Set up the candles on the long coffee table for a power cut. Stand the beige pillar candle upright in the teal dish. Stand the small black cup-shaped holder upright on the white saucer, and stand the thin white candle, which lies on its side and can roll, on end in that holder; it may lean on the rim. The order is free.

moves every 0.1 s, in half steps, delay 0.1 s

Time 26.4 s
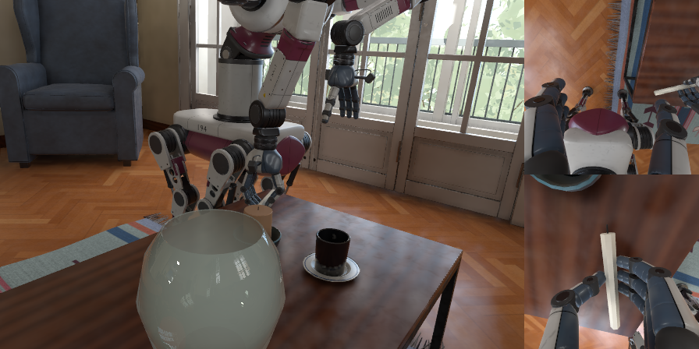C518 R505595488499600493404501529014t500483644i523515646m500515646r477515646e524466467 L560545539500600500437500423126t500576645i523426647m500426647r477426647e619447576

R527426461462502512500e598442583
R537438445454502514500e607456610
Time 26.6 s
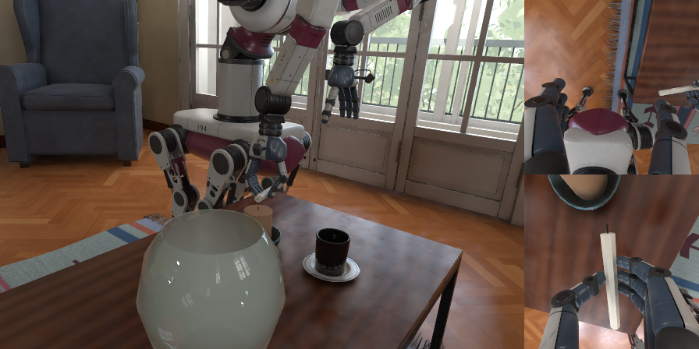C518 R508585483494597478404500529014t500483644i523515646m500515646r477514646e537456476 L560546539500600500437500423126t500576645i523426647m500426647r477426647e619448576

R543448436451502516500e603476627
R548454431449500515500e581488616
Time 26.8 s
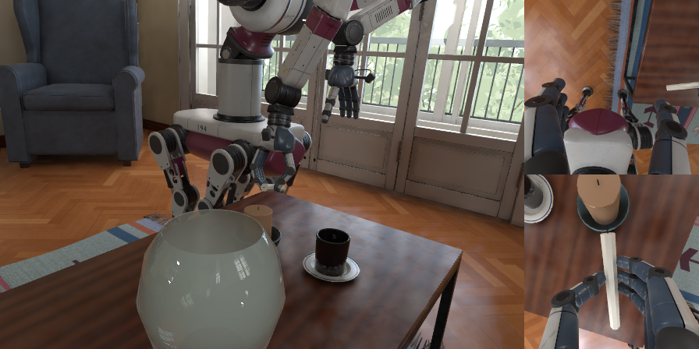C518 R511581478490593466405500530014t500483644i523515646m500515646r477514646e543454482 L560545539500600500437500423126t500576645i523426647m500426647r477426647e619447576

R550456431447500517500e554496588
R548456431447500517500e534502561
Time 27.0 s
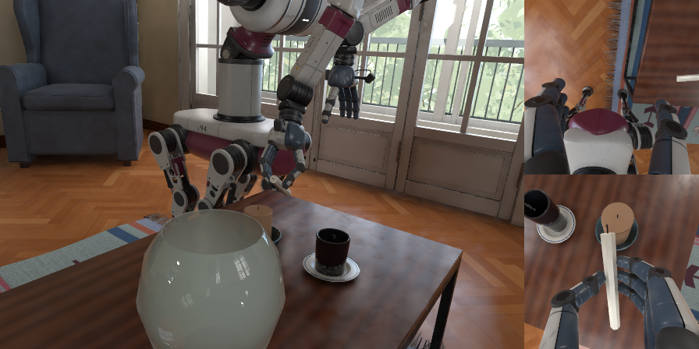C518 R517574468483582446405500530014t500483644i523515646m500515646r477514646e554452498 L560545539500600500437500423126t500576645i523426647m500426647r477426647e619447576

R548456431448500515500e519510535
R548458431448500515500e505516505
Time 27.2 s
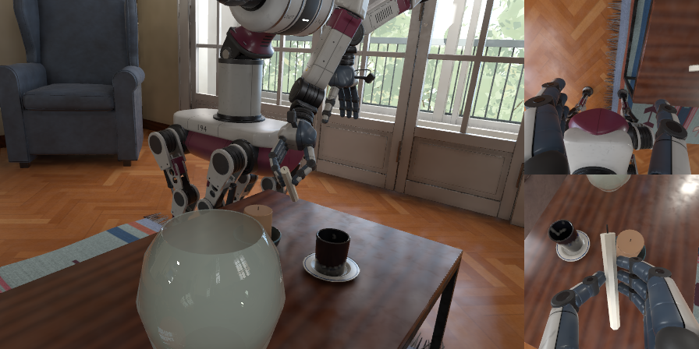C518 R521571463480573435404500530014t500483644i523515646m500515646r477514646e555452500 L560545539500600500437500423126t500576645i523426647m500426647r477426647e619447576

R548458431447500517500e494526482
R546458430449500517500e488534473
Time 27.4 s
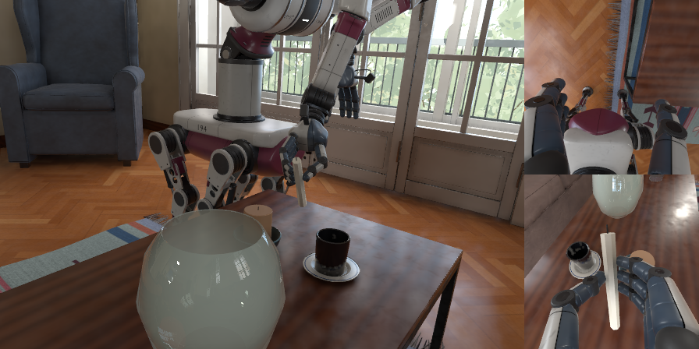C518 R525566455476559423404500530014t500483644i523515646m500515646r477514646e556453501 L560545539500600500437500423126t500576645i523426647m500426647r477426647e619447576

R544458430449500515500e493542486
R545458428448500515500e492552488
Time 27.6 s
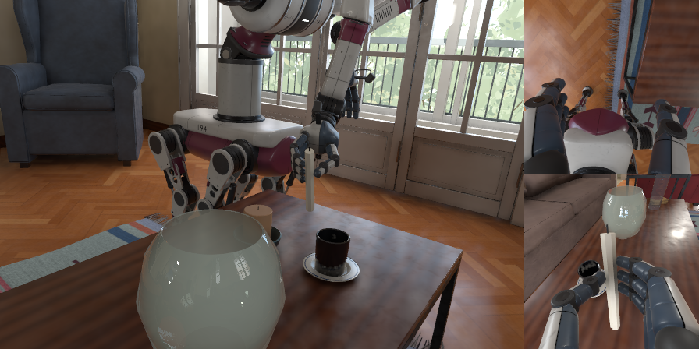C518 R530561447473542414405499530014t500483644i523515646m500515646r477514646e555456498 L560545539500600500437500423126t500576645i523426647m500426647r477426647e619447576

R544460430449500515500e495558495
R536466438456500513500e498556502
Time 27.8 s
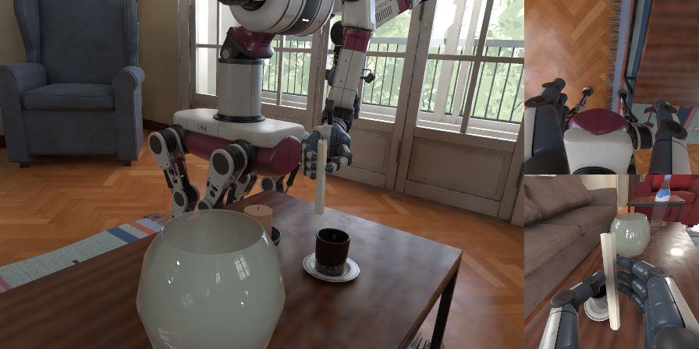C518 R536555438470520407405499531014t500483644i523515646m500515646r477514646e554464497 L560545539500600500437500423126t500576645i523426647m500426647r477426647e619447576

R531472452465498511500
R521480470476498507500
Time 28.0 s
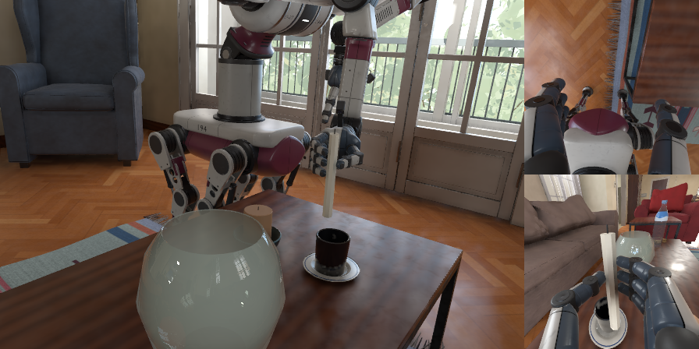C518 R538552433469509405405499531014t500483644i523515646m500515646r477514646e554467497 L560546539500600500437500423126t500576645i523426647m500426647r477426647e619448576

R512492484487498503500
R504498493
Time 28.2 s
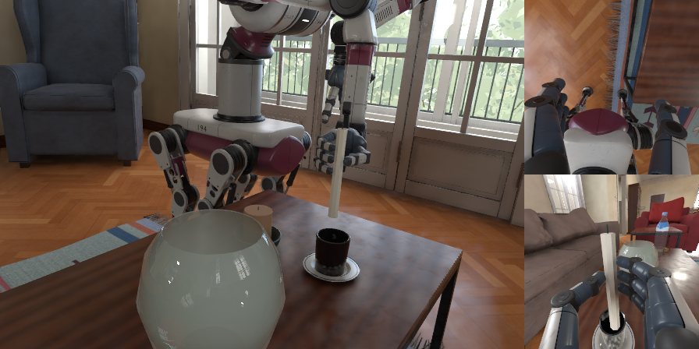C518 R540550431469501405405499531014t500483644i523515646m500515646r477514646e553470498 L560545539500600500437500423126t500576645i523426647m500426647r477426647e619447576

Rt500510497
R500500500
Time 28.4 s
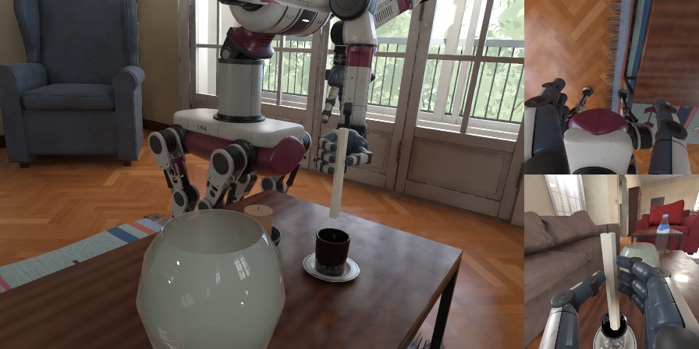C518 R541550430470500405405499530014t500483644i523515646m500515646r477514646e553472498 L560545539500600500437500423126t500576645i523426647m500426647r477426647e619447576

hold
hold
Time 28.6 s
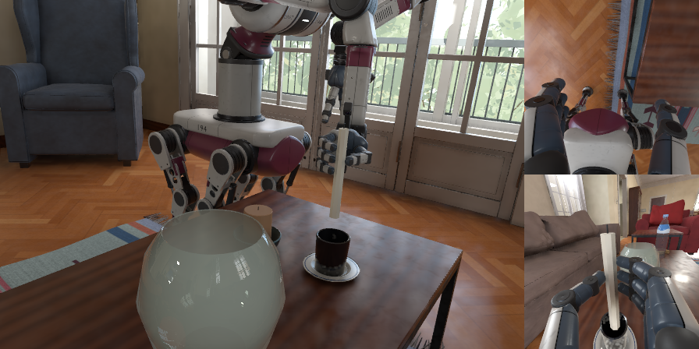C518 R540550430470500405405499530014t500483645i523515646m500514646r477514646e553471498 L560545539500600500437500423126t500576645i523426647m500426647r477426647e619447576

R499508494498500500500
R499518487496500501500
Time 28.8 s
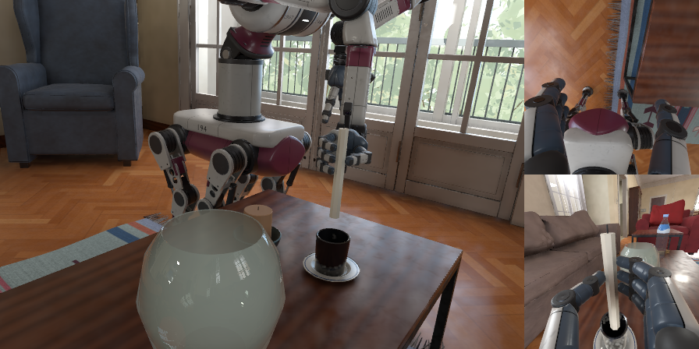C518 R541550430470500405405499530014t500483645i523515646m500515646r477514646e553471498 L560545539500600500437500423126t500576645i523426647m500426647r477426647e619447576

R498538483495500503500
R498552481495500503500
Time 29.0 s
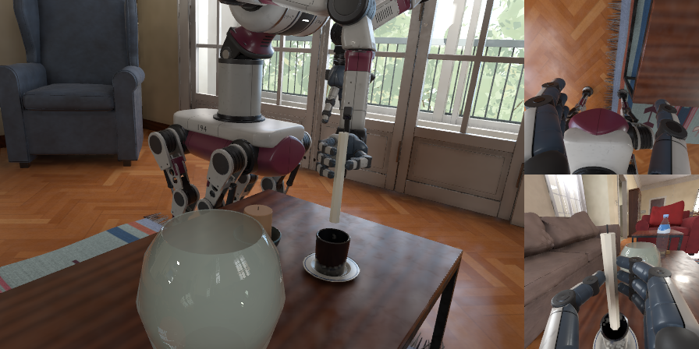C518 R540553428470498405405499530014t500483645i523515646m500515646r477514646e552474497 L560545539500600500437500423126t500576645i523426647m500426647r477426647e619448576

R499560487
R499562496
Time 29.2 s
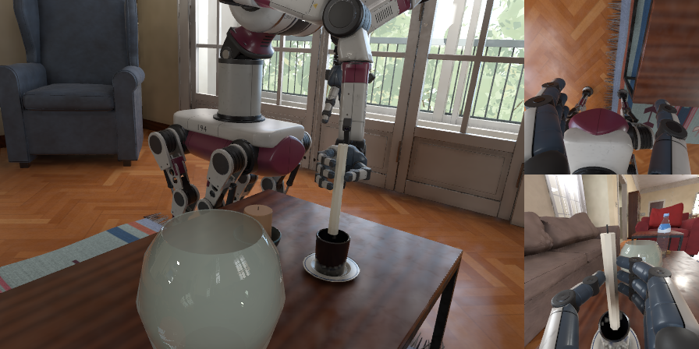C518 R540560426469496405405499531014t500483645i523515646m500514646r477514646e549485497 L560545539500600500437500423126t500576645i523426647m500426647r477426647e619448576

R498562500
R498562500
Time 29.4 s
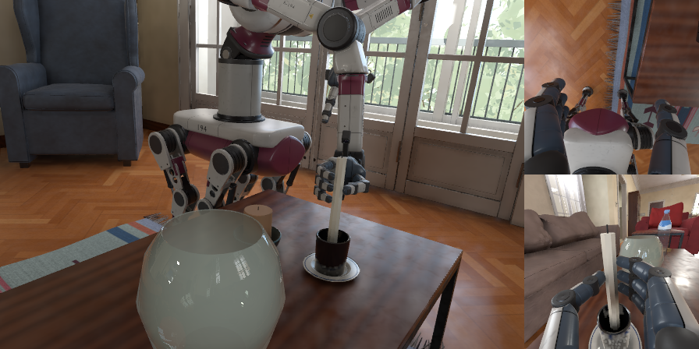C518 R540565426469496405405499531014t500483645i523515646m500514646r477514646e548489497 L560545539500600500437500423126t500576645i523426647m500426647r477426647e619447576

R500552500500498500500
R502538500
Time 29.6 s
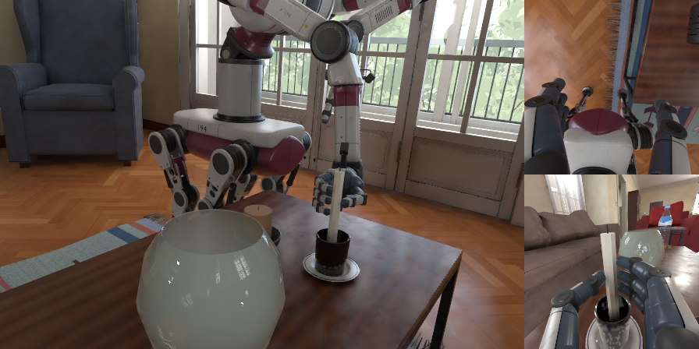C518 R540573426470496405405499531014t500483645i523515646m500514646r477514646e543499498 L560545539500600500437500423126t500576645i523426647m500426647r477426647e619448576

R500524500
R500514500
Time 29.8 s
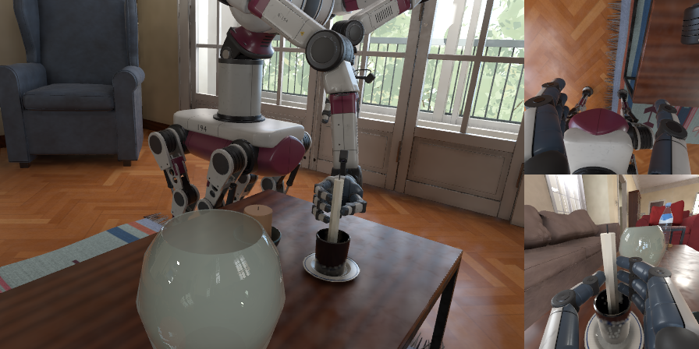C518 R540575426470495405405499530014t500483645i523515646m500514646r477514646e541502499 L560545539500600500437500423126t500576645i523426647m500426647r477426647e619447576

R500506500
hold
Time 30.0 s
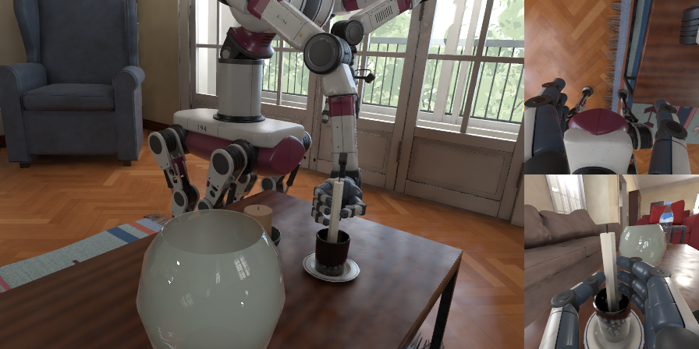C518 R540576426470495405405499530014t500483645i523515646m500514646r477514646e541503499 L560545539500600500437500423126t500576645i523426647m500426647r477426647e619447576

hold
Rt500507497i500495498m500495498r500495498
Rt500502499i500498499m500498499r500498499
Rt500499500i500501500m500501500r500501500
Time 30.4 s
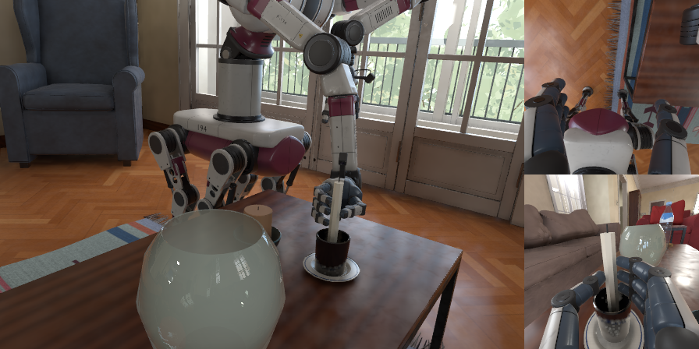C518 R540576426470495405405499530014t500483645i523515646m500515646r477514646e541503499 L560545539500600500437500423126t500576645i523426647m500426647r477426647e619448576

Rt500498500i500503500m500503500r500502500
Rt500497500i500504500m500504500r500504500
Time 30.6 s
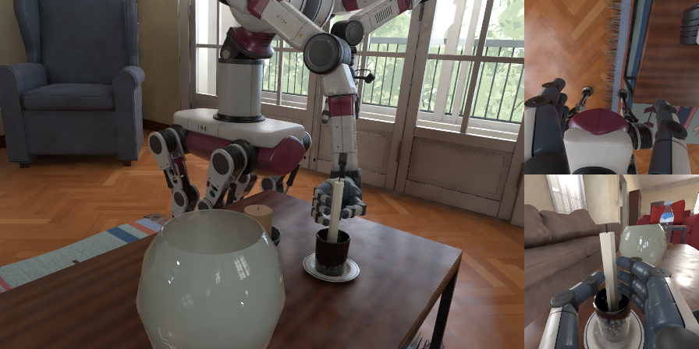C518 R540576426470495405405499530015t500482645i523515646m500515646r477515646e541503499 L560546539500600500437500423126t500576645i523426647m500426647r477426647e619448576

Rt500496500i500504500m500504500r500505500
Rt500493500i500507500m500507500r500508500
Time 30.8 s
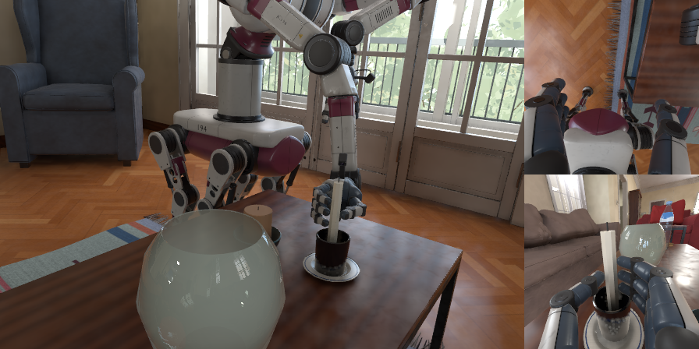C518 R540576426470496405405499530019t500481645i523517646m500517646r477516646e541503499 L560546539500600500437500423126t500576645i523426647m500426647r477426647e619448576

Ri500506500m500506500
Rm500505500
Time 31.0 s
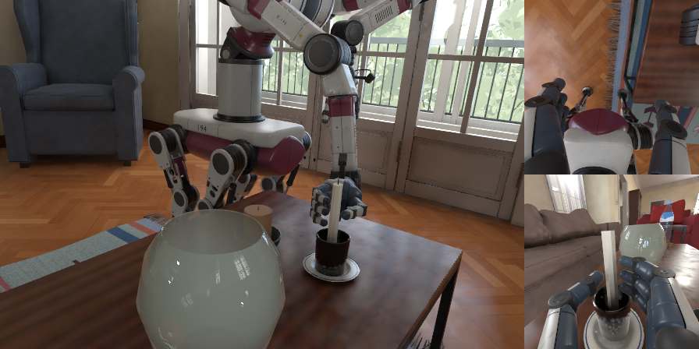C518 R540576426470496405405499530024t500478645i523520646m500520646r477520646e541503499 L560545539500600500437500423126t500576645i523426647m500426647r477426647e619447576

hold
R502500502t500498500i500502500m500502500r500502500
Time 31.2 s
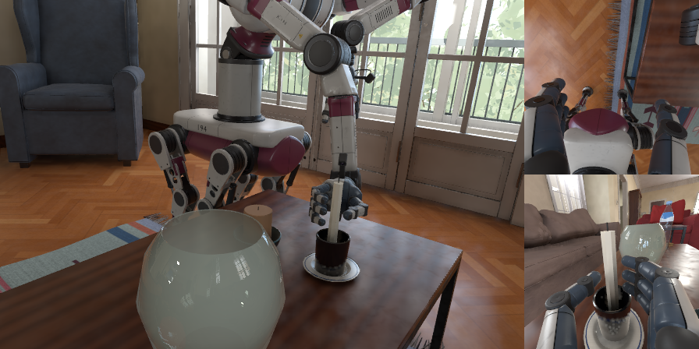C518 R540576426470496405405499530032t500474645i523524646m500524646r477524646e541503499 L560545539500600500437500423126t500576645i523426647m500426647r477426647e619447576

R504500511
R508498526t500497500i500503500m500503500r500503500
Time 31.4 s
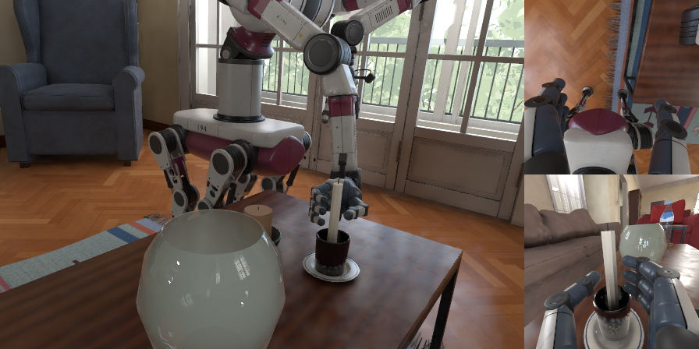C518 R540576426470496405405499530033t500474645i523524646m500525646r477524646e541503499 L560545539500600500437500423126t500576645i523426647m500426647r477426647e619447576

R514494546i500503500
R521490564t500496500i500504500m500504500r500504500
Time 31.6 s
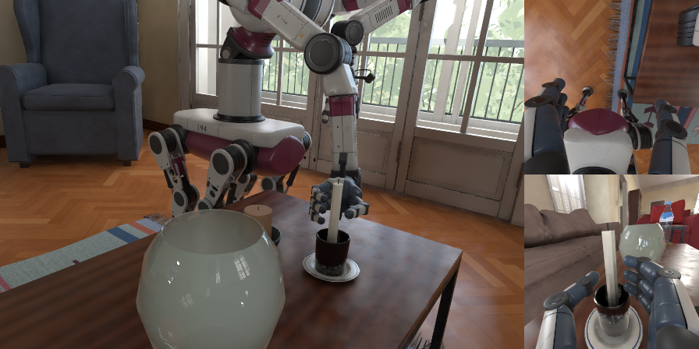C518 R541576429470496405405499530035t500473645i523525646m500526646r477526646e542502500 L560545539500600500437500423126t500576645i523426647m500426647r477426647e619448576

R523476573t500495500i500505500m500505500r500505500
R522460575r500504500
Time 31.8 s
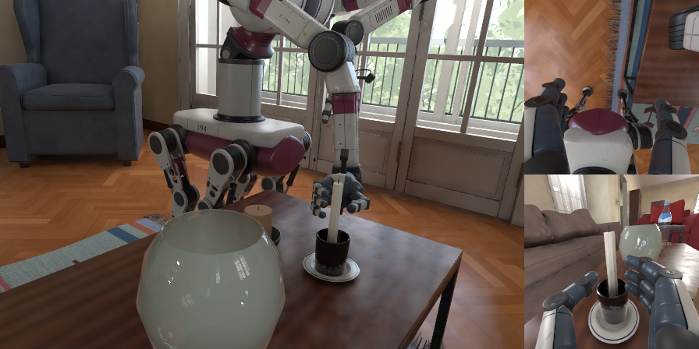C518 R543575435470496405404499530039t500471645i523528646m500528646r477527646e545500503 L560545539500600500437500423126t500576645i523426647m500426647r477426647e619448576

R520450566t500494500i500506500m500506500r500506500
R515452552t500496500i500504500m500503500r500503500e525450506
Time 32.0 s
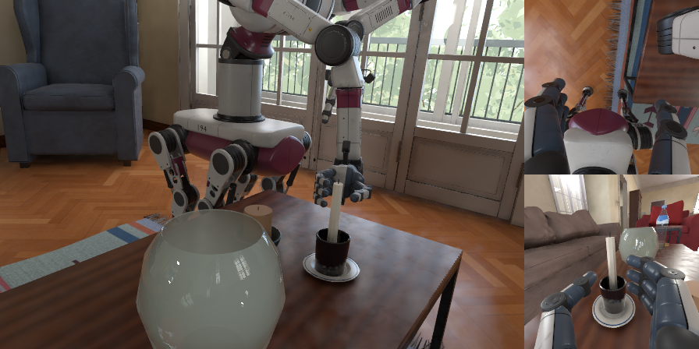C518 R546571443471496404404499529044t500468645i523530646m500530647r477530646e549495505 L560545539500600500437500423126t500576645i523426647m500426647r477426647e619448576

R510466531t500495500i500504500m500504500r500504500
R505482515t500497500
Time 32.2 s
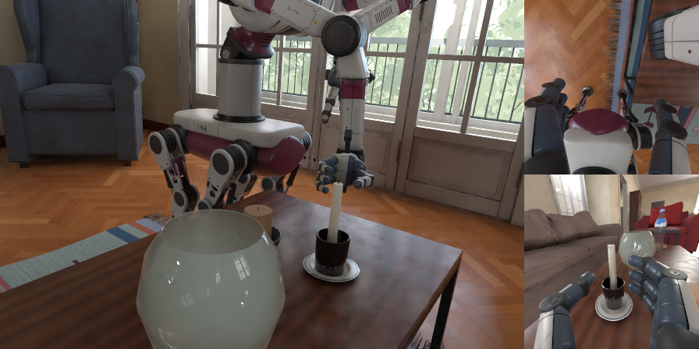C518 R547566449471496404404499529050t500466645i523533646m500533646r477533646e552490506 L560545539500600500437500423126t500576645i523426647m500426647r477426647e619448576

hold
R502498502
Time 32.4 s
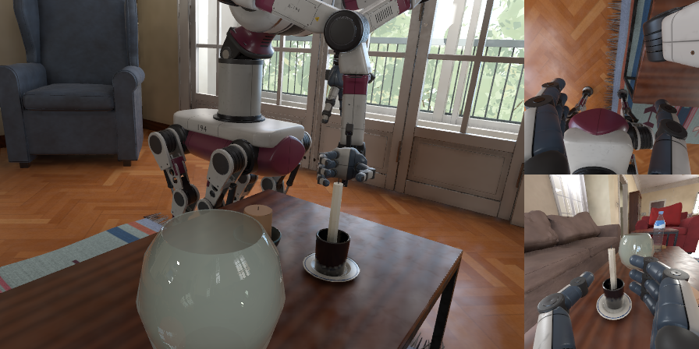C518 R548564451470496405404499530053t500464645i523535646m500535646r477535646e553487506 L560545539500600500437500423126t500576645i523426647m500426647r477426647e619448576

hold
hold
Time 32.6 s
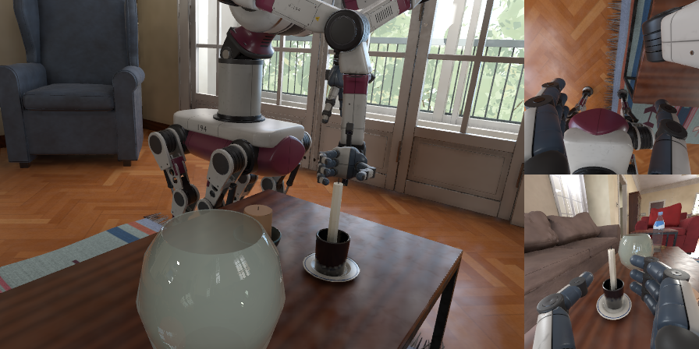C518 R548564451470496405405499530054t500463645i523535646m500535646r477535646e553487506 L560545539500600500437500423126t500576645i523426647m500426647r477426647e619448576

hold
hold
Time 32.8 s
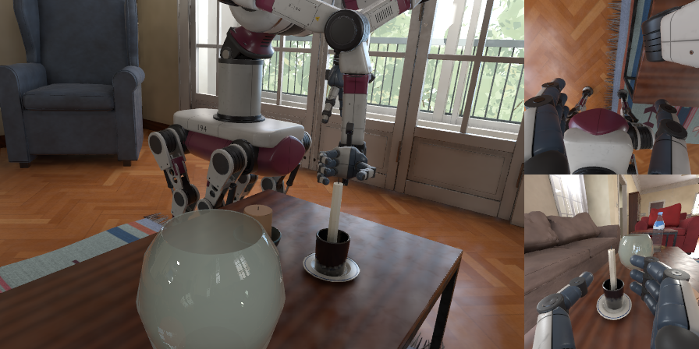C518 R548564451470496405405499530054t500463645i523535646m500535646r477535646e553487507 L560545539500600500437500423126t500576645i523426647m500426647r477426647e619448576

hold
hold
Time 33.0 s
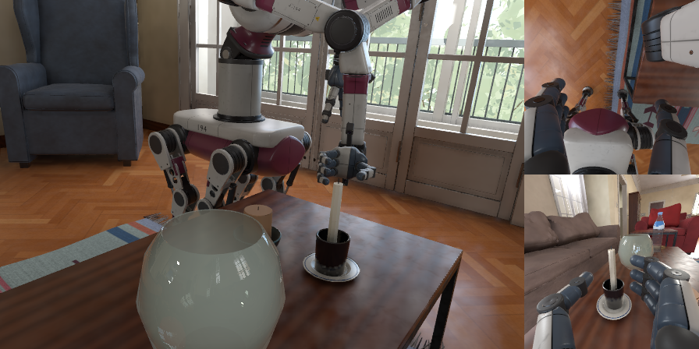C518 R548564451470496405405499530054t500463645i523535646m500535646r477535646e553487507 L560545539500600500437500423126t500576645i523426647m500426647r477426647e619448576

hold
hold
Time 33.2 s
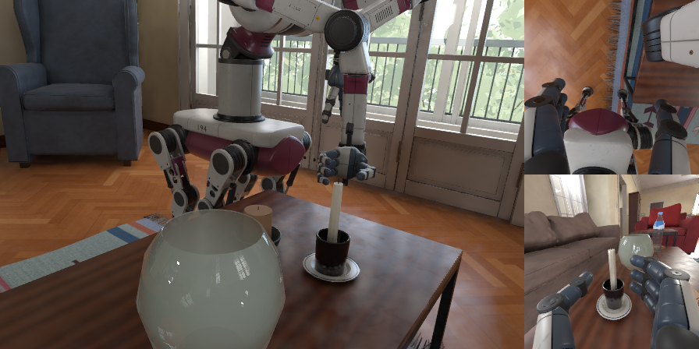C518 R548564451470496405405499530054t500463645i523535646m500535646r477535646e553487507 L560545539500600500437500423126t500576645i523426647m500426647r477426647e619448576

done
